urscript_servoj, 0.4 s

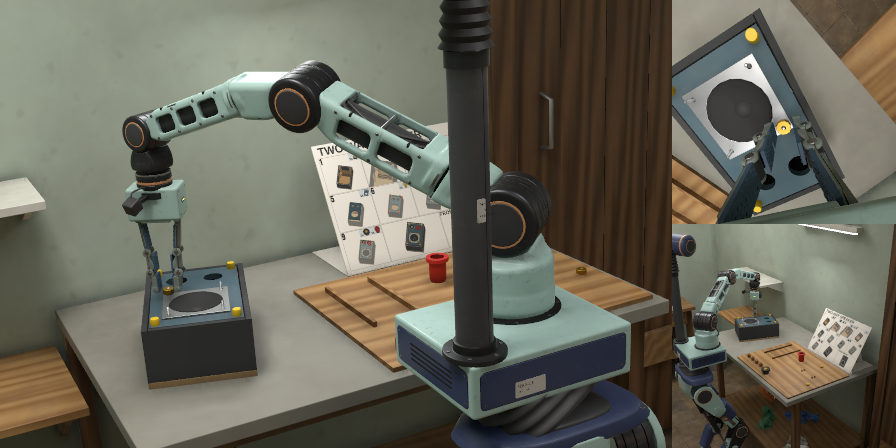R joints -42 57 -13 52 12 72 -119, 562 391 145, 0 0 -100, 51 86 0, 26. Torso joints 356. Base. Camera -1165 812 796, 87 -39 -31, -43 -90 -7
servoj([-0.7352, 0.9871, -0.2345, 0.9161, 0.2089, 1.2573, -2.0710])
rq_move(208)
set_torso([0.356])
set_base([0.000, 0.000, 0.0000])

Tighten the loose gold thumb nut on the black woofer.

servoj([-0.7134, 0.9874, -0.1827, 0.9194, 0.1641, 1.2466, -2.2885])
rq_move(237)
